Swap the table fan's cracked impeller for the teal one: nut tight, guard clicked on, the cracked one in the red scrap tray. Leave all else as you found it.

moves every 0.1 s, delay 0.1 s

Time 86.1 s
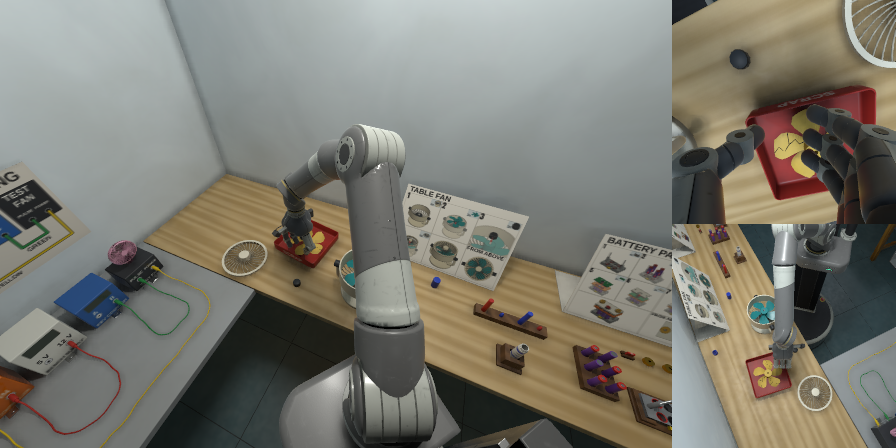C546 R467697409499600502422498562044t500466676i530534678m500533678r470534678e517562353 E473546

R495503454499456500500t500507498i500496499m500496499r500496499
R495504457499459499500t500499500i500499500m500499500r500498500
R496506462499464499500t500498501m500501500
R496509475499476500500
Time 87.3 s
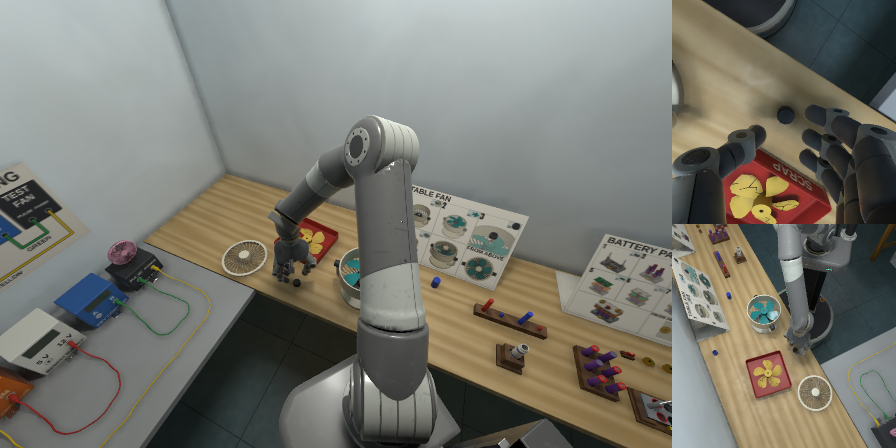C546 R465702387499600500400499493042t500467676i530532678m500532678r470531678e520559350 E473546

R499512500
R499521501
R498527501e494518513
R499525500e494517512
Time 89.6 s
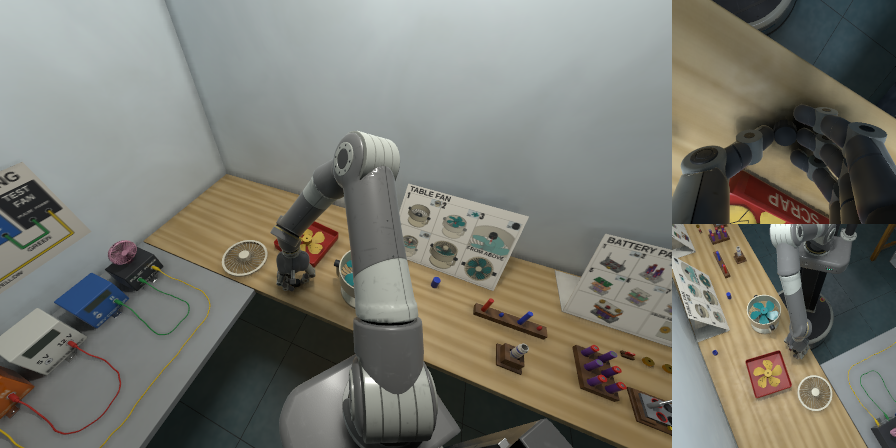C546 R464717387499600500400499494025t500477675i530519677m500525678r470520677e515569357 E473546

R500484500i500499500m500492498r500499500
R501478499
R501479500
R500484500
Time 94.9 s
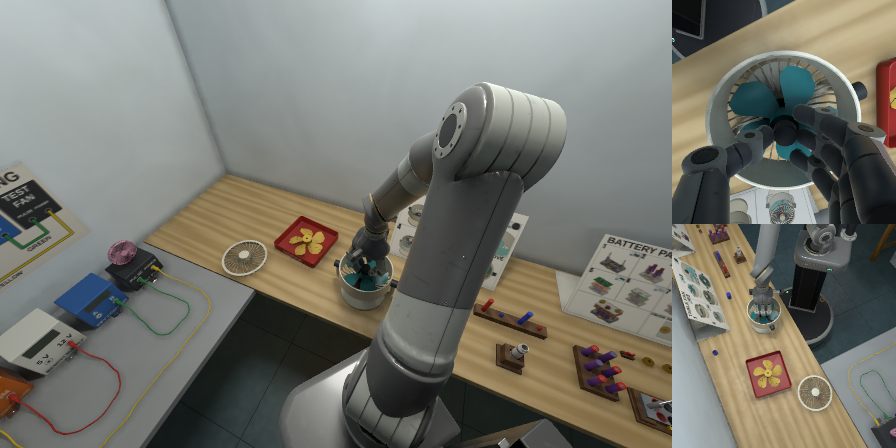C546 R528684380498600505452495588025t500477675i530518677m500525678r470519677e542536319 E473546

R498500499500551500500e483497500
R498500499500550500500
R498500500501550500500
R497500500501550500500
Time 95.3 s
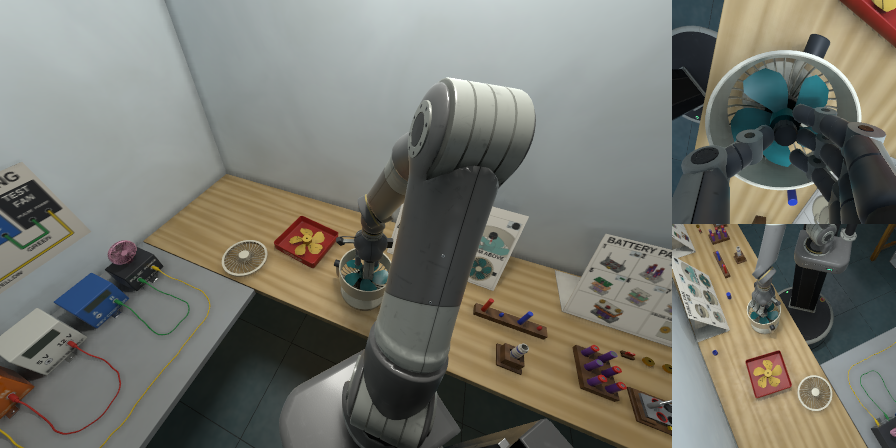C546 R527684380502600505527495596025t500477675i530518677m500525678r470519677e534535319 E473546

R498500501500550500500
R498500501500551500500
R498500502500552500500
R499500502500554500500
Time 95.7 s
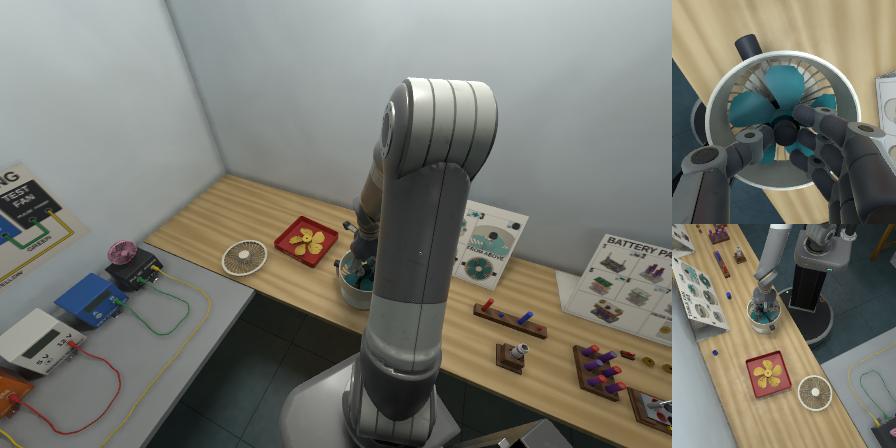C546 R527684380505600503587495549025t500477675i530518677m500525678r470519677e526535320 E473546

R499500502500555500500e487502505
R499500502500556499500
R500500502500557499500
R501500502500558500500
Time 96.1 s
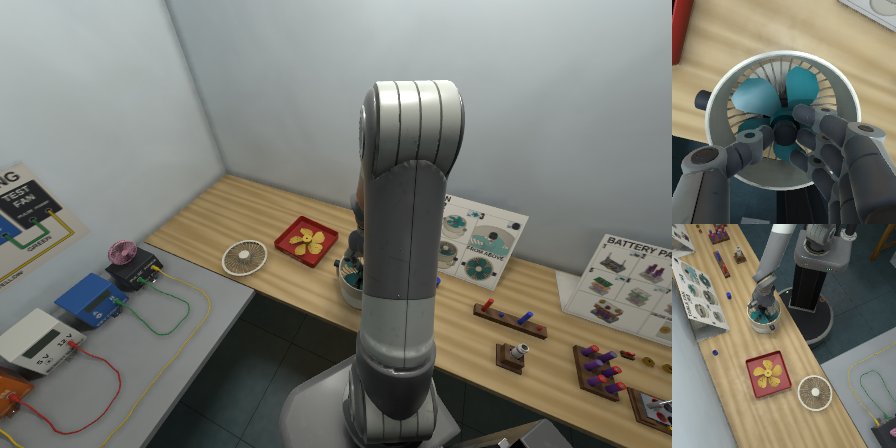C546 R527684381505600498594494465025t500477675i530518677m500525678r470519677e520536322 E473546

R501500502500556500500
R501500502500549500500e493503504
R501500501500539500500t500503499m500493498
R501500500500522500500t500501500m500498500
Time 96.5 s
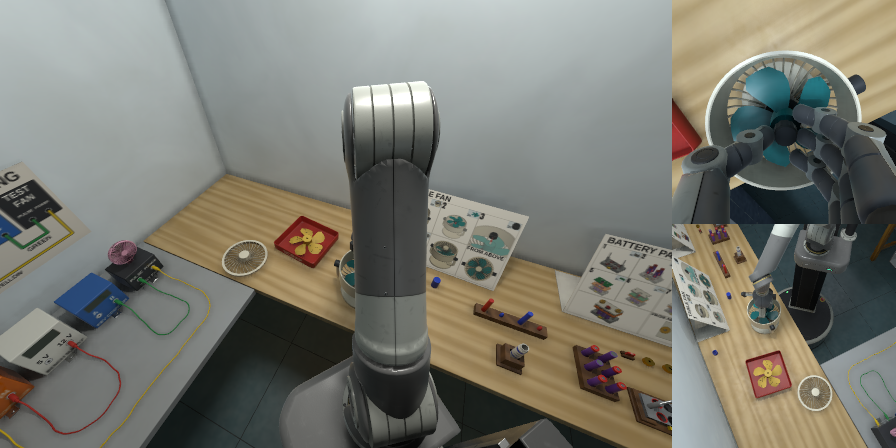C546 R527684381502600495545495411025t500477675i530518677m500525678r470519677e516537324 E473546

R501500500500503499500t500499500i500501500m500501500r500501500
R500500500500482499500t500497500i500503500m500502500r500503500
R500500499500465500500t500496500i500504500m500503500r500504500
R500500499500452501500t500495500i500506500m500504500r500506500
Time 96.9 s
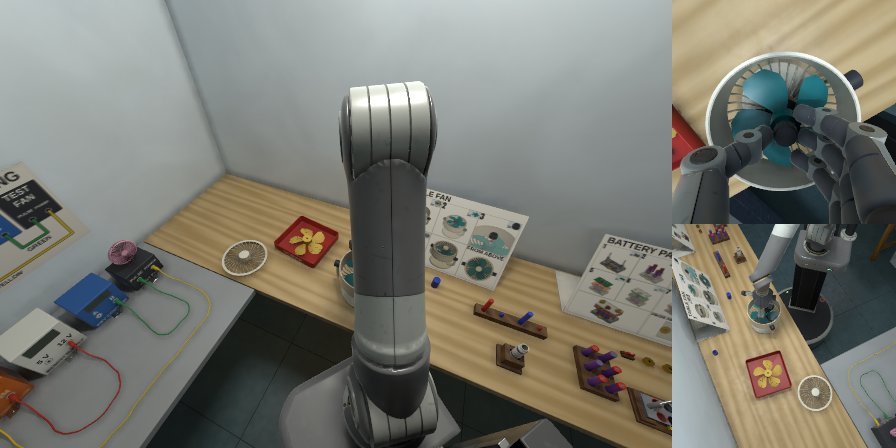C546 R527684381504600496563494422030t500474675i530521677m500527678r470521677e517537324 E473546

R499500499500445500500t500495500i500508501r500507501
R499500499500443500500t500496500m500501500r500506501
R499500499500442500500r500504501e516497495
R500500498500443500500i500502500
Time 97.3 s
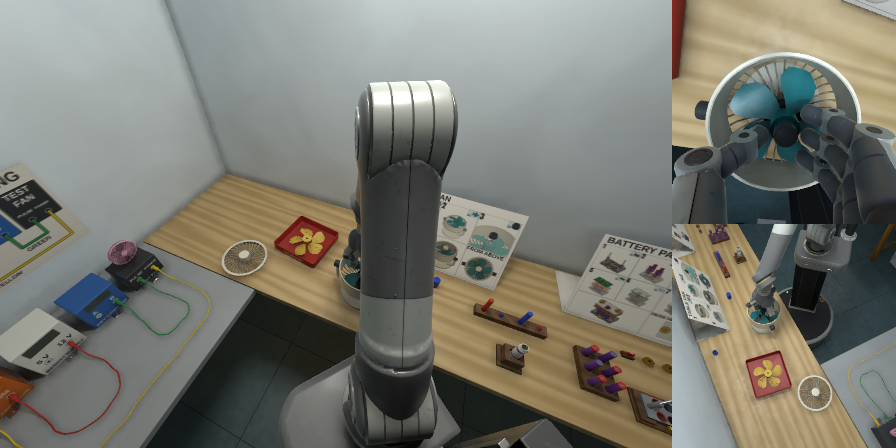C546 R527684381506600500600494498037t500469676i530528678m500530678r470528678e522536322 E473546

R501500499500445500500r500502500
R500500499500447500500i500501500
R501500499500448501500
R501500499500448501500
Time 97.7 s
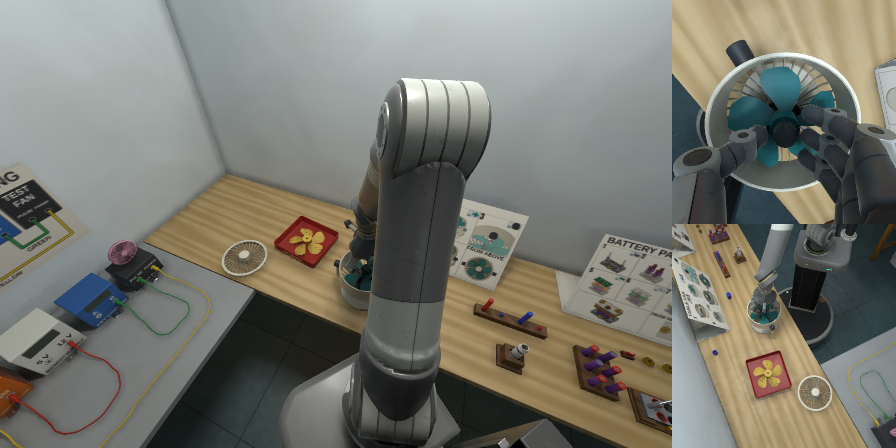C546 R527684380505600504576494565038t500469676i530529678m500530678r470529678e527535320 E473546

R502500499500449500500
R501500499500450500500e521501498
R501500500499451500500
R502500500499450500500
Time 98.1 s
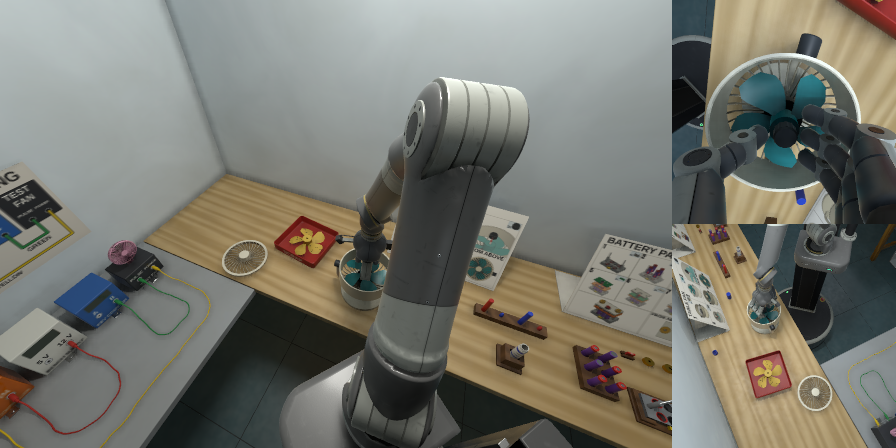C546 R527684380500600506498494600038t500469676i530529678m500530678r470530678e537535319 E473546

R501500500500450500500
R501500500500450501500
R501500501500449501500
R501500502500448500500
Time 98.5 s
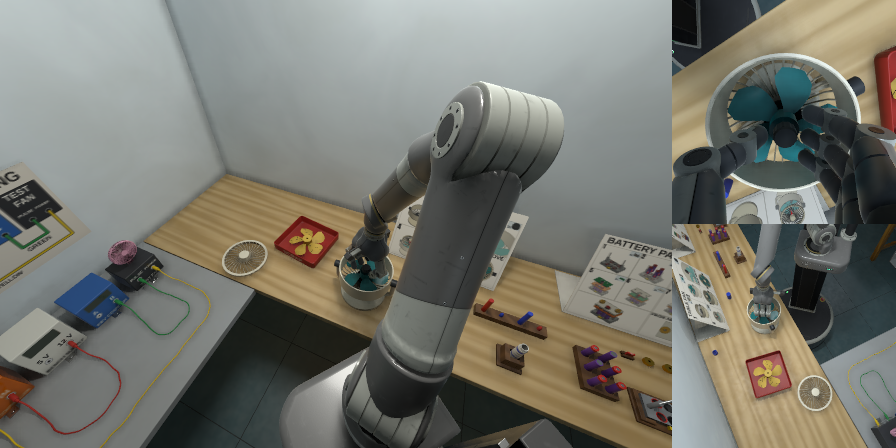C546 R527684380496600504428494570038t500469676i530529678m500530678r470530678e546537319 E473546

R500501501500448500500e525509502
R500500501500448500500
R501500501500448500500
R500500501500448500500
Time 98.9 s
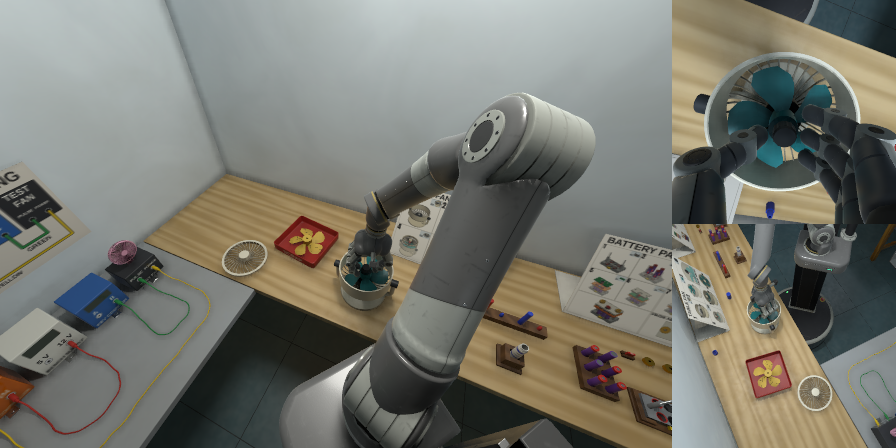C546 R527684381494600500400495496038t500469676i530529678m500530678r470530678e556541320 E473546

R499500501500447500500
R500500501500446500500
R500501501500448500500t500505500i500495500m500494499r500495500
R499501501500453500500t500510500i500490500r500490500e515511505
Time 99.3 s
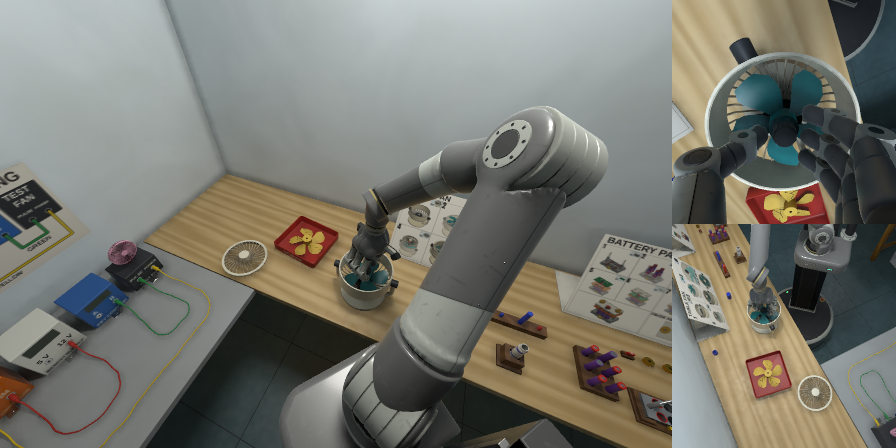C546 R528684381496600496434494425036t500469676i530528678m500529678r470529678e563546322 E473546

R498500500500463500500t500504500i500496500m500495500r500495500
R500500500500481500500t500504500i500495500m500495500r500495500
R500500500500495500500t500501500i500501500m500499500r500501500
Rt500504499i500499500m500499499r500499500
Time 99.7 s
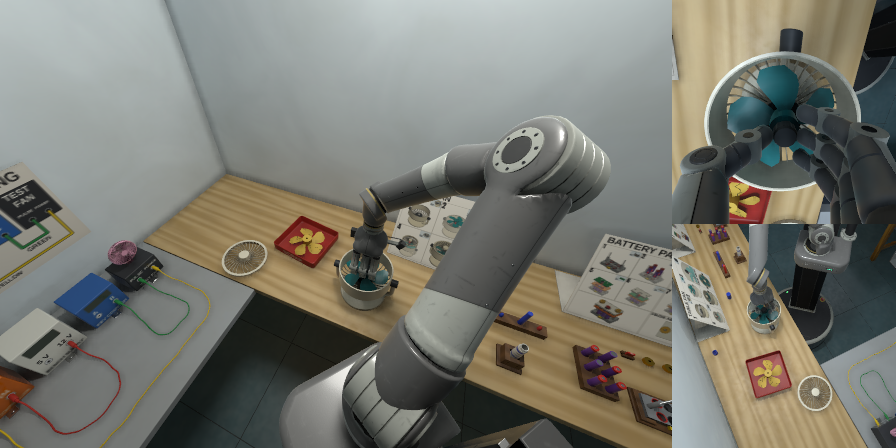C546 R527684381498600495464494407027t500475676i530522678m500525678r470522678e567548323 E473546

Rt500506498i500498499m500497499r500498499
R500500500500505499500t500509497i500496499m500495498r500496499
R500500499500520499500i500496499m500494498r500496499
R500500499500536500500t500508497i500496499m500493498r500496499
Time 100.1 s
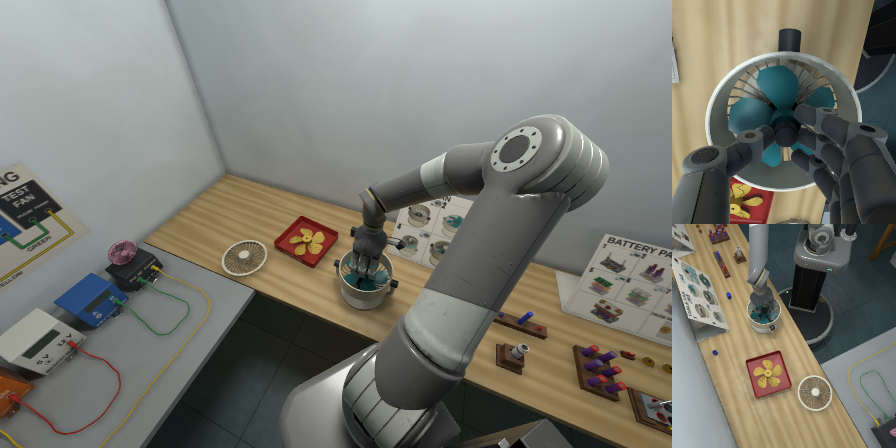C546 R527684381498600495451495413025t500477675i530519677m500525678r470519677e565547322 E473546

R500499498500548501500t500508497
R500500498500553500500m500493498e478486495
R500500498500555500500
R499499498500555500500
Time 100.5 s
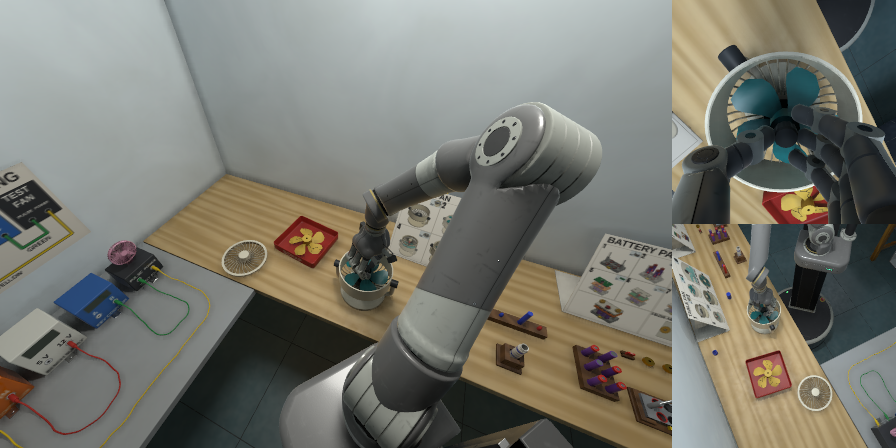C546 R528684381495600499404495472024t500478675i530517676m500525678r470517676e557542320 E473546

R499499498500554500500
R499500498500553500500
R498499499500552500500
R498499499500552500500
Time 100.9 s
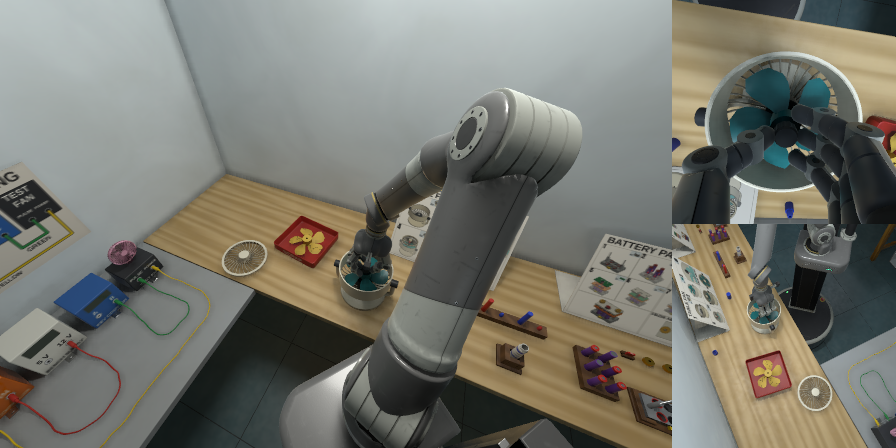C546 R528684380495600503414495551024t500478675i530517676m500525678r470517676e547538319 E473546

R498500499500552500500
R498499500500551500500
R498499500500550500500
R498500500500550500500m500492498
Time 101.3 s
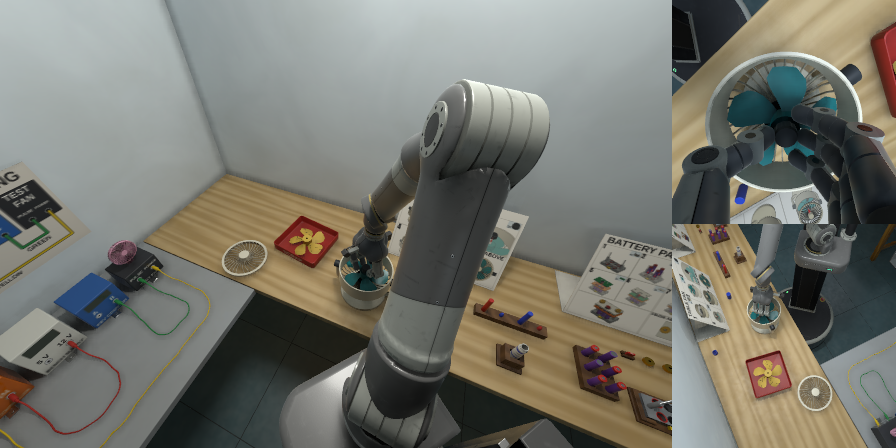C546 R527684380498600505466495594024t500478675i530517676m500525678r470517676e540536319 E473546

R498499501500550499500
R498499501500550499500
R499500501501550500500
R499499501501551500500t500508498
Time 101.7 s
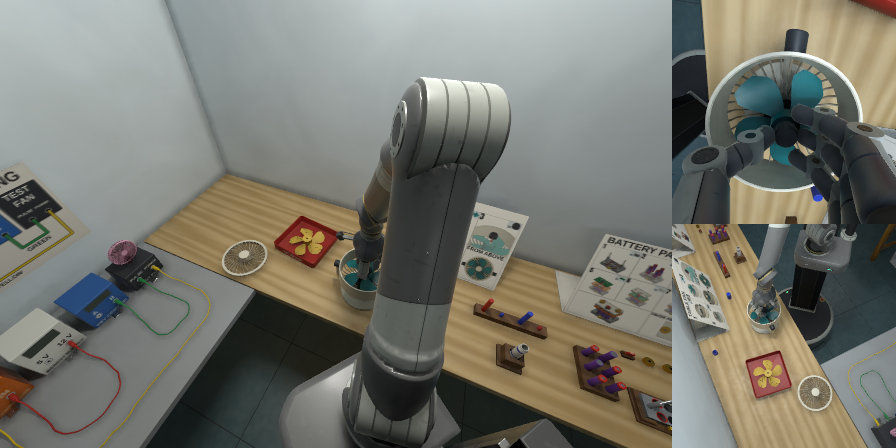C546 R527684380502600505550495586024t500478675i530517676m500525678r470517676e529535319 E473546

R499499502500552500500e486501504
R499500502499553500500
R500500502500554500500i500499500r500499500
R500500502500555499500
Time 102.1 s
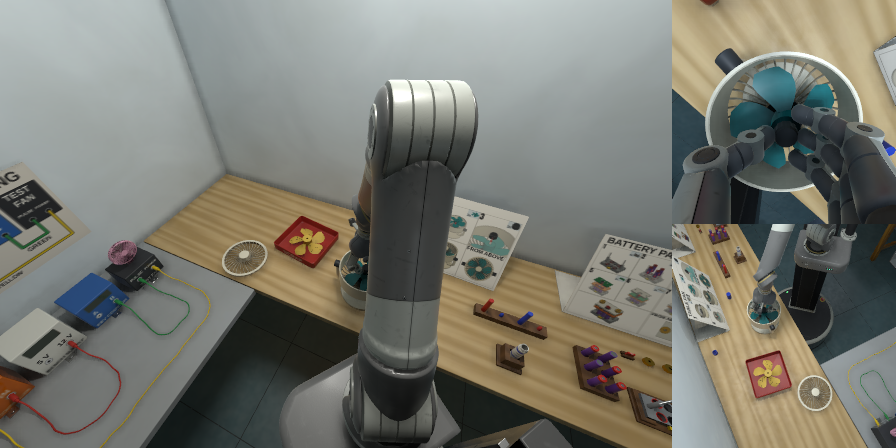C546 R526685380505600501597495523024t500478675i530516676m500525678r470517676e522536321 E473546

R501500501500556499500
R501500501500557500500t500509497i500499500m500491498
R501500501500557500500e490503504
R502500501500554500500r500499500
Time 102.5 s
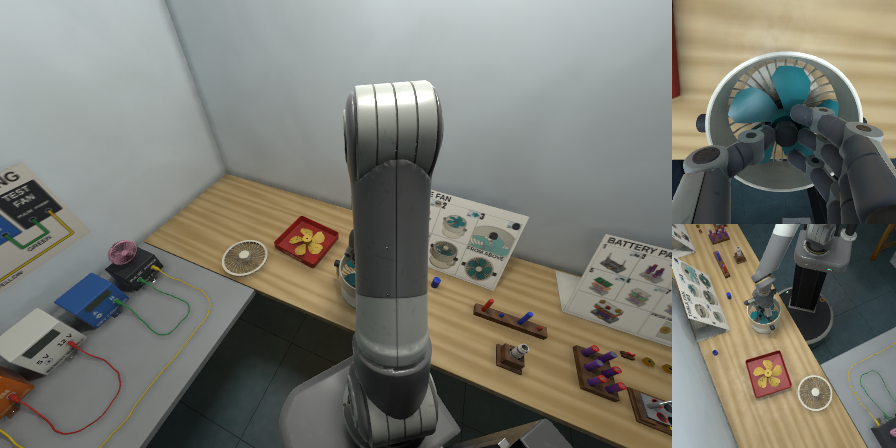C546 R527685381504600497586495449024t500478675i530515676m500526678r470516676e517537323 E473546

R502500500500547500500
R501500499500535500500t500505499m500495499
R501500499500517500500t500501500m500499500r500501500
R501500499500497500500t500499500i500502500m500501500r500502500
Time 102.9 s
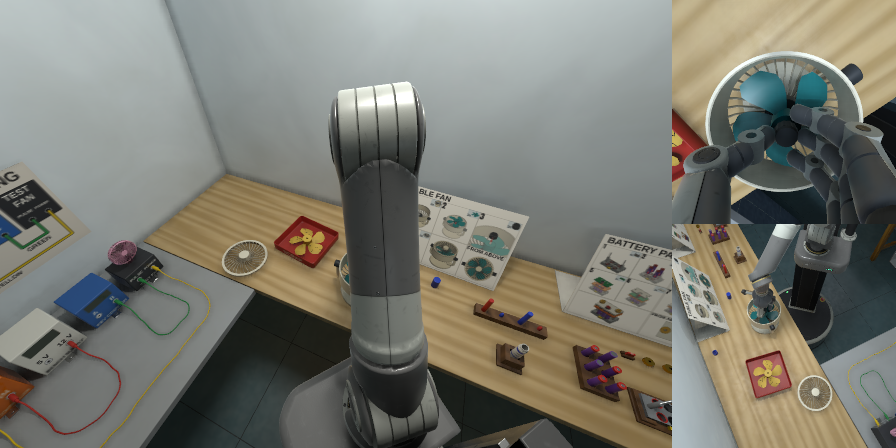C546 R527684381502600495539495408025t500477676i530515676m500526679r470515676e513538324 E473546

R500500499500476499500t500498500i500503500m500503500r500504500
R499500499500460499500t500497499i500505500m500504499r500505500
R499500498499449500500t500493500i500510501m500507500r500509501
R499500498499444500500t500492500i500510501m500503500r500509501
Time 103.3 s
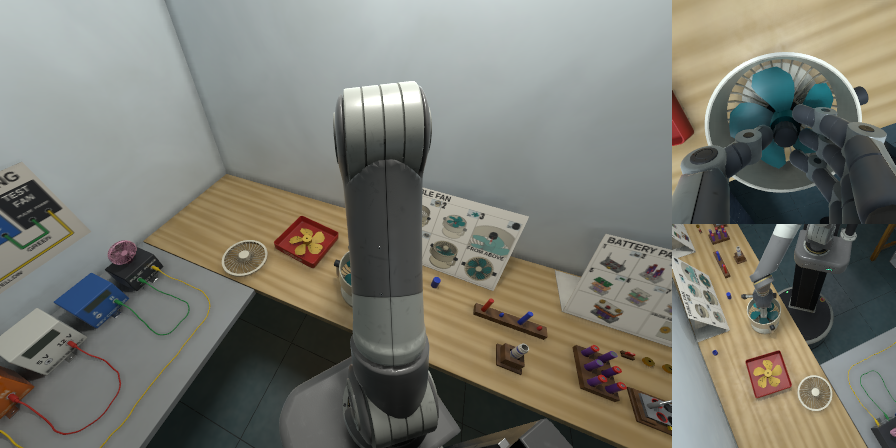C546 R527684381505600497581494442033t500474675i530521677m500530678r470521677e515537323 E473546

R500500499500443500500t500495500i500508501m500499500r500507501e517496495
R500499499500443501500r500505501
R500499499500444501500i500503501
R500500499500445500500
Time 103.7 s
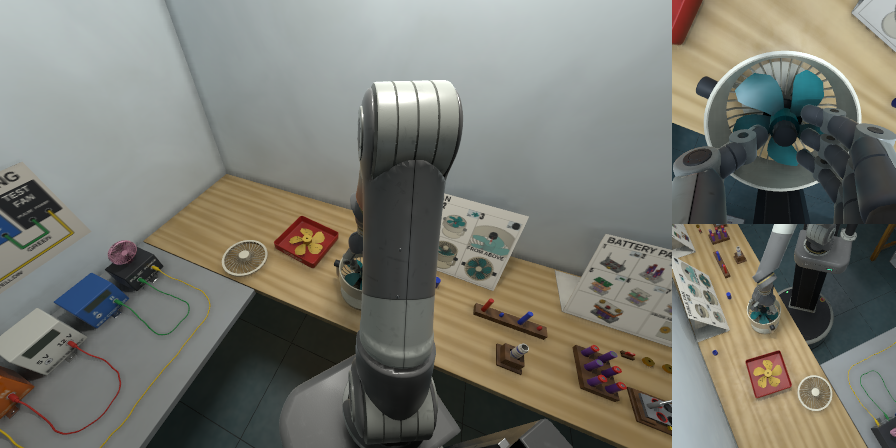C546 R526684380505600501597495525038t500469676i530528678m500530678r470529678e522536321 E473546

R500500499500447500500
R501500499500448501500
R502500500500449501500
R501500499500450500500
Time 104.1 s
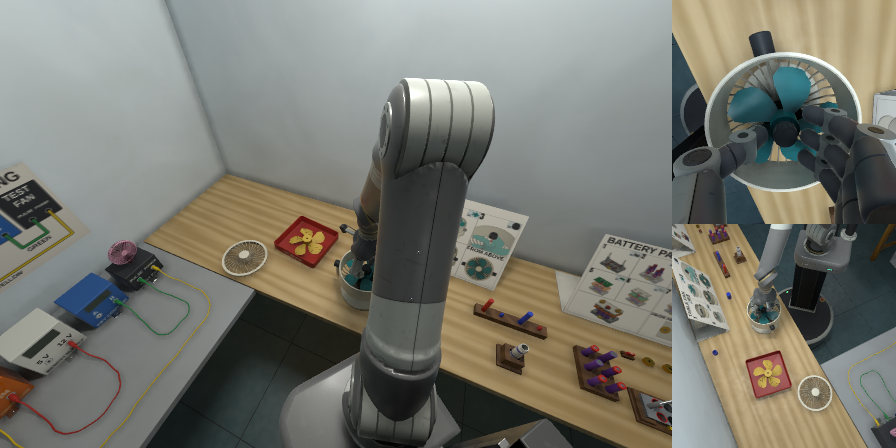C546 R527684380503600505548495587037t500469676i530529678m500530678r470529678e529535320 E473546

R501500499500450500500
R501500500500450500500
R502500500500450500500e524503499
R501500501500450500500
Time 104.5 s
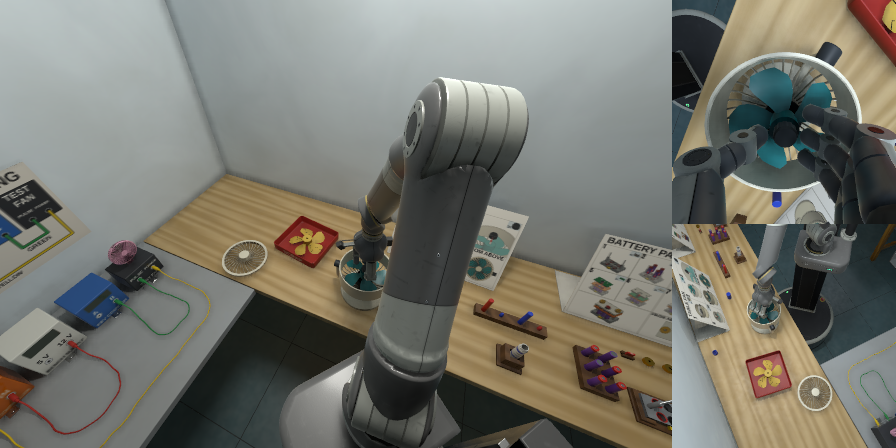C546 R527684380499600506473494596037t500469676i530529678m500530678r470529678e537536319 E473546

R501500501500450501500
R501500500499449501500
R501500501500448500500
R501500501500447500500
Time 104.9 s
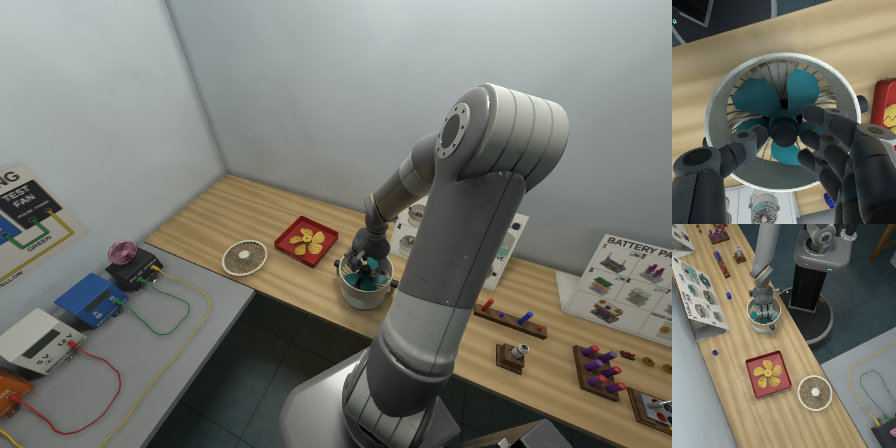C546 R527684380495600503413494549037t500469676i530529678m500530678r470529678e547538319 E473546

R500500501500447500500
R500500501500447500500
R500500502500446500500
R499500502500446500500
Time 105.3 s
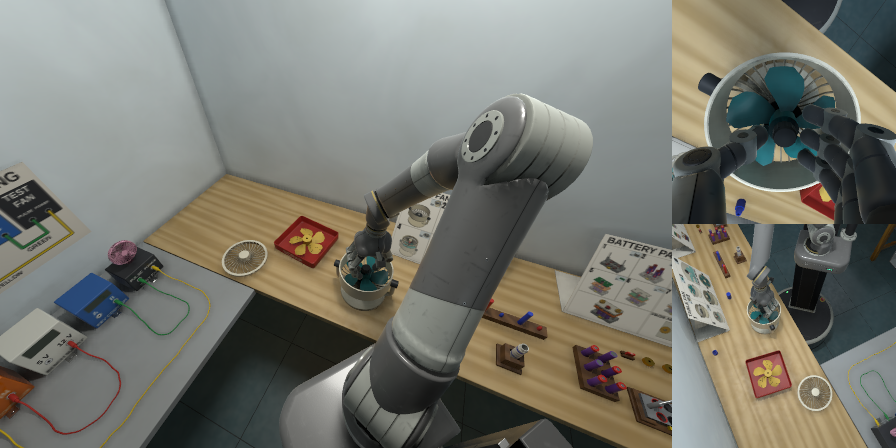C546 R528684381495600498405495469037t500469676i530529678m500530678r470529678e556542321 E473546

R499501501500446500500i500499500m500499500r500499500e520512505
R500500501500449500500t500508500i500495500m500495500r500495500
R500500501500455500500t500510500m500495500
R499500500500470500500t500504500i500495500m500495500r500495500
